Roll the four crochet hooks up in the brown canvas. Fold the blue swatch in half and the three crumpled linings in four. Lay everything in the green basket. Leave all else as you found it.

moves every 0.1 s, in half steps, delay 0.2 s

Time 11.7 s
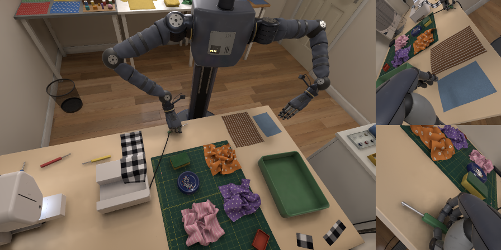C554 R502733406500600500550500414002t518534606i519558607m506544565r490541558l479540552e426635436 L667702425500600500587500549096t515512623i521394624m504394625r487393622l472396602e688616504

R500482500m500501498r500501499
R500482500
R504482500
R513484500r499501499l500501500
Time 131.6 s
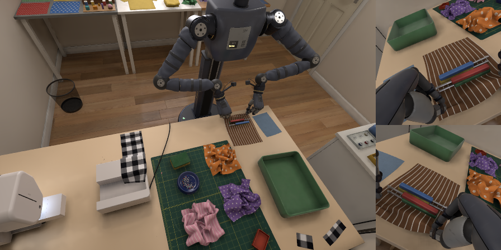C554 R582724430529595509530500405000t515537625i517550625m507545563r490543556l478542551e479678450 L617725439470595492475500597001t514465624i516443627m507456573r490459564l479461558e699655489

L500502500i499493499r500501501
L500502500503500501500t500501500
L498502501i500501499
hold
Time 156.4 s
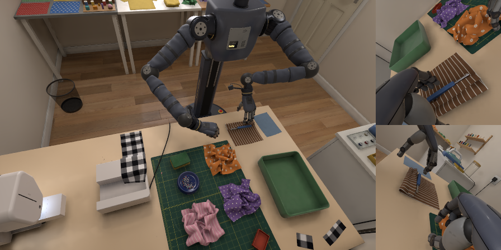C554 R555719391537593500593463499012t515528624i515566625m506544574r490541565l479539560e465661445 L601715423500600500474500597078t515500624i521407626m504406625r488405621l473407608e672643449

L504516487t500489500i500505500
L503518485t501479499i500511501m500506500
L503520485t500497500i500501500m500502500e495500498
L504518487t500510500i500496500m500499500
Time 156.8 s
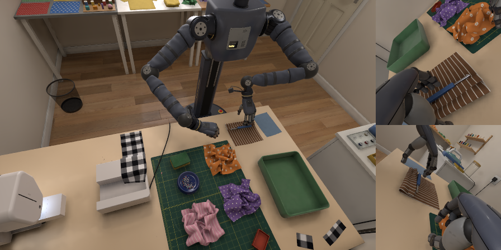C554 R555719391537593500593463499012t515528624i515566625m506544574r490541565l479539560e465661445 L602718421500600500474500597062t515488625i521412626m504409625r488408622l472406608e672644449

L502514487i500494499m500498500
L503512492t500509499m500499500
L502508495
L501504497
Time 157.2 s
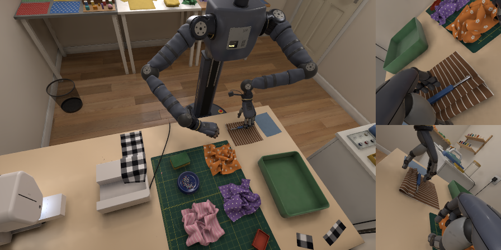C554 R555719391537593500593463499012t515528624i515566625m506544574r490541565l479539560e465661445 L602722418500600500475500597073t515497625i521409626m504408625r488408622l472406608e671644449

hold
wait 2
L500502500
L500506500497500499500
L501512497
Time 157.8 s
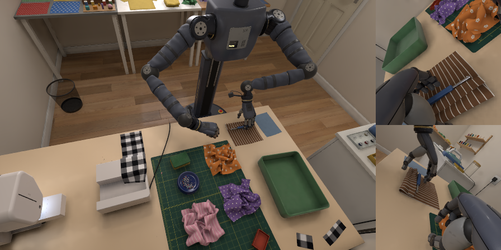C554 R555719391537593500593463499012t515528624i515566625m506544574r490541565l479539560e465661445 L602722418500600500474500597074t515498624i521409625m504409625r488408622l472406608e671645449

L501516497496500497500
L500520500495502498500
L500520500495502498500
L502514499
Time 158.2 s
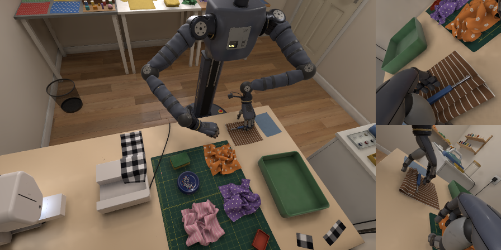C554 R555719391537593500593463499012t515528624i515566625m506544574r490541565l479539560e465661445 L602725417501600497475503597074t515498624i521409625m504409625r488408622l472406608e670647450

L501508497497500499500
L500504500
hold
hold
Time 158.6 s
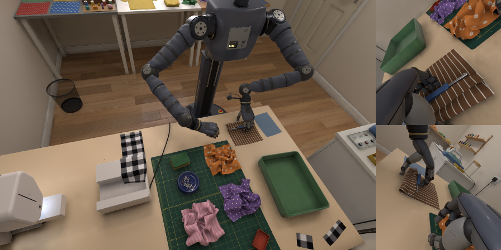C554 R555719391537593500593463499012t515528624i515566625m506544574r490541565l479539560e465661445 L603728417502600495475505597074t515498624i521409625m504409625r488408622l472406608e670649450

hold
Lt500494500i500505500m500505500r500505500l500504502
hold
Lt500494500m500505500r500505500l500504501
Lt500494500i500505500m500505500r500505500l500506500
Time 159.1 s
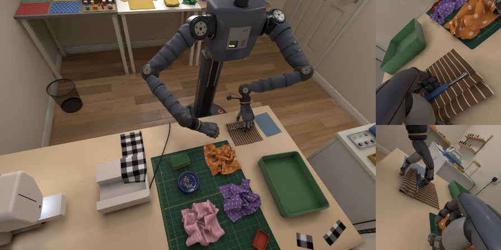C554 R555719391537593500593463499012t515528624i515566625m506544574r490541565l479539560e465661445 L603728417502600495475505597069t515495624i521411625m504411625r488410622l472408608e669649450

Lt500495500i500505500m500505500r500505500
Lt500495500i500505500m500505500r500505500l500505500
Lt500496500i500505500m500505500r500505500l500506500
Lt500496500i500505500m500505500r500505500l500506500
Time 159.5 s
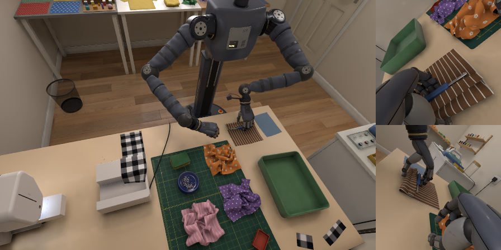C554 R555719391537593500593463499012t515528624i515566625m506544574r490541565l479539560e465661445 L603728417502600495475505597055t515488624i521418625m504418625r488417622l472416609e669649450

Lt500496500i500505500m500505500r500505500l500506500
Lt500496500i500505500m500505500r500505500l500506500
Lt500496500i500505500m500505500r500505500l500506500
Li500505500m500505500r500505500l500506500
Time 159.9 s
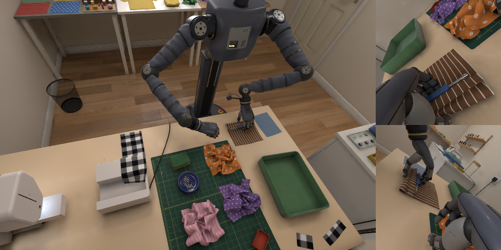C554 R555719391537593500593463499012t515528624i515566625m506544574r490541565l479539560e465661445 L603728417502600495475505597044t515483624i521424625m504424625r488423622l472423609e669649450

Lt500496500i500505500m500505500r500505500l500505500
Lt500496500i500505500m500505500r500505500l500505500
Li500501500m500506500r500505500l500505500
Lt500495500m500500499r500505500l500505500
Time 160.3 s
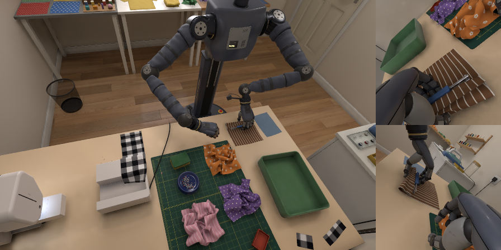C554 R555719391537593500593463499012t515528624i515566625m506544574r490541565l479539560e465661445 L603728417502600495475505597037t515481624i521429626m504429626r488429622l472430609e669649450

Lt500494500r500500499l500505500
Lr500499500l500505500
Lt499493500l501500500
Lt499497499m500499500l501496500
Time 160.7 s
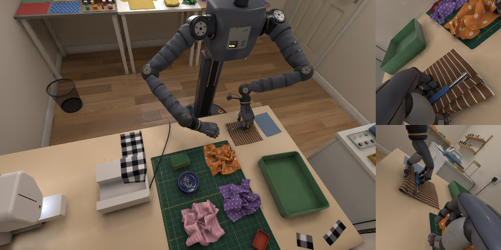C554 R555719391537593500593463499012t515528624i515566625m506544574r490541565l479539560e465661445 L603728417502600495475505597037t516480625i521428626m504429625r488431621l472436609e669649450

Lt500492498i500505499m500501500r500501500l501496500
Lt500488498i500508499m500503500r500502499l500499500
Lt501484497i500509498m500504499
L500500500m500504499
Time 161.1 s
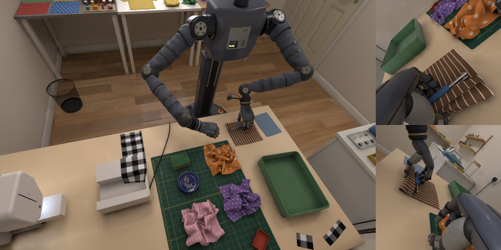C554 R555719391537593500593463499012t515528624i515566625m506544574r490541565l479539560e465661445 L603728417502600495475505597036t515479625i521428626m504428625r488430622l473433609e669649450

hold
Lr500501500
hold
hold
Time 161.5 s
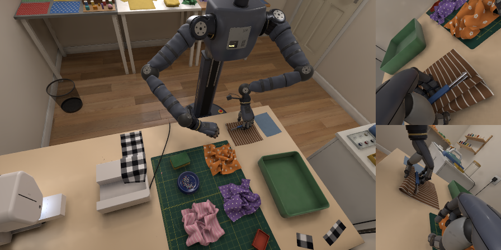C554 R555719391537593500593463499012t515528624i515566625m506544574r490541565l479539560e465661445 L603728417502600495475505597035t515479625i521428626m504429625r488431621l472433609e669649450

hold
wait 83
L500500500504500503500
L502498499508500503500
L503496496513500502500
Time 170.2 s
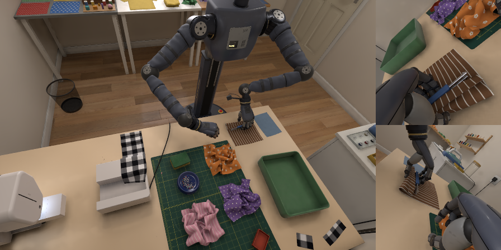C554 R555719391537593500593463499012t515528624i515566625m506544574r490541565l479539560e465661445 L603728417501600496475504597035t515479625i521428626m504429625r488430622l472433609e670649450

L502496495516502505500e506480495
L502494495522502507500
L502494495524502508500
L503492494526504507500
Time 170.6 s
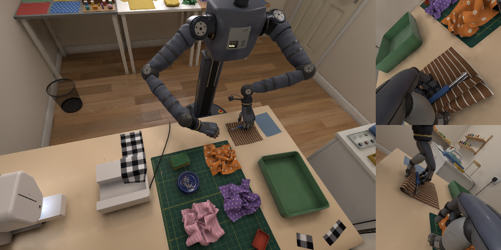C554 R555719391537593500593463499012t515528624i515566625m506544574r490541565l479539560e465661445 L603727416498600508476492597035t515478625i521428625m504429625r488430622l472433609e671645450

L503492494526504507500
L503494492525502509500
L503494492525502509500
L503494492526502507500e499484494
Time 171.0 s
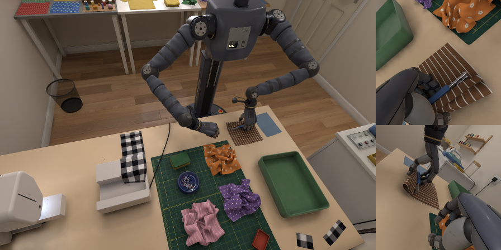C554 R555719391537593500593463499012t515528624i515566625m506544574r490541565l479539560e465661445 L603726416494597525479474594035t515478625i521428625m504429625r488430622l472433609e673642449

L503494492526502507500
L503496492525504509500
L503496492525504509500
L503496494524502508500
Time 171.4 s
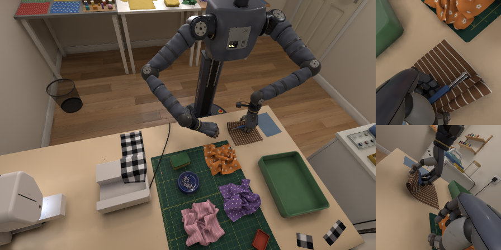C554 R555719391537593500593463499012t515528624i515566625m506544574r490541565l479539560e465661445 L603725415488588546483453587035t515478625i521428625m504429625r488430622l472433609e672640448

L503496492524502508500
L503498492527502509500
L503498492527502509500
L503498494525502509500
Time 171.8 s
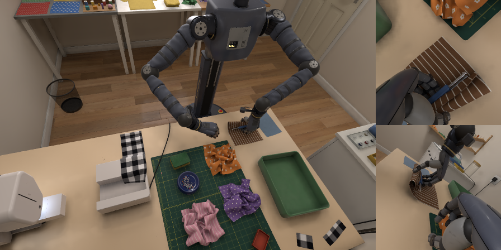C554 R555719391537593499593463499012t515528624i515566625m506544574r490541565l479539560e465661445 L604724414484577562488436576035t515478625i521428625m504429625r488430622l472433609e670641447

L504498491523502509500
L503498492522502507500
L502500495519500506500
L501500497513500504500
